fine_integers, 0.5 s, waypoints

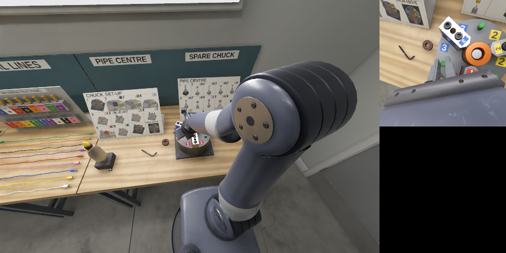R 428 155 146, 41 26 -88, 53 -85 0, 14. Base. Head -5 50. Camera 16 147 699, 64 -6 -77, -9 -100 0
42799,15463,14558,-28034,-7959,-7222,1415,0,0,0,-885,8743

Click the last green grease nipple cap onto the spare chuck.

42852,15440,13006,-28050,-7956,-7171,0,8,5,-4,-890,8739
